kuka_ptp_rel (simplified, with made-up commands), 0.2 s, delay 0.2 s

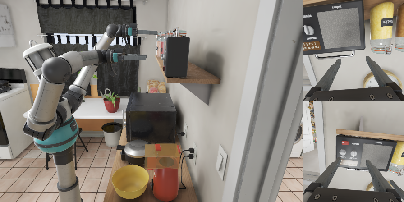R joints 153 18 -102 103 -121 82 -90, 455 -3 1790, 100 -8 2, 8 100 -1, 80. L joints 156 33 -106 76 -100 55 -133, 512 143 1903, 100 -8 -3, 8 100 1, 80. Torso joints 571. Camera 466 -880 1874, 3 94 -33, 100 -3 2

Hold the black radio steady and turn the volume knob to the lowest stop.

END
